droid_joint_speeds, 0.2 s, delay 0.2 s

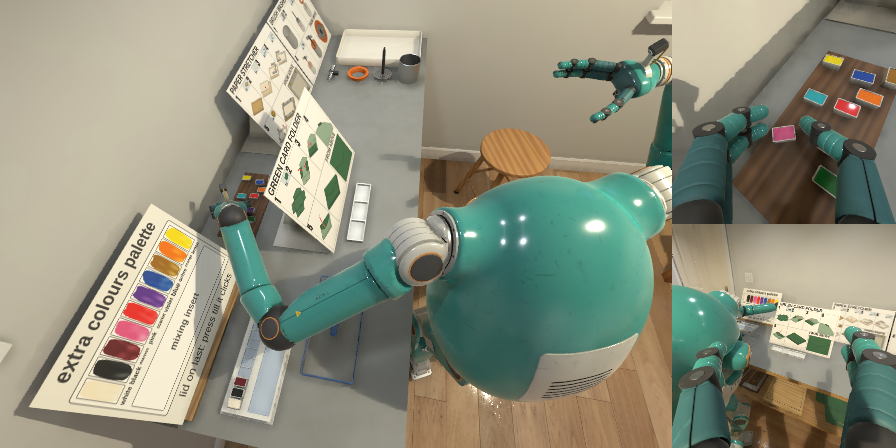R joints 36 56 39 129 139 -77 64, 293 -198 388, 3 99 -11, 99 -1 12, 126, tips 0 -75 146, 12 74 147, -12 74 147. L joints -7 61 35 96 59 -48 87, 443 683 48, 72 25 -65, 19 -97 -17, 34, tips 0 26 145, 12 -25 147, -12 -25 147. Torso joints 431. Base. Camera -211 409 847, 54 -5 -84, -19 -98 -7

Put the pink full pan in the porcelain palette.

[0.00, 0.00, 0.01, 0.01, 0.00, 0.00, 0.00, 0.00, 0.000, 0.000, 0.000, 0.000, 0.000, 0.000, 0.000, 0.000, 0.000, 0.18, 0.41, -0.19, -0.31, 0.38, -0.51, -0.07, 0.73, 0.000, 0.000, 0.000, 0.000, 0.000, 0.000, 0.000, 0.000, 0.000, 0.000, 0.000, 0.000, 0.00]
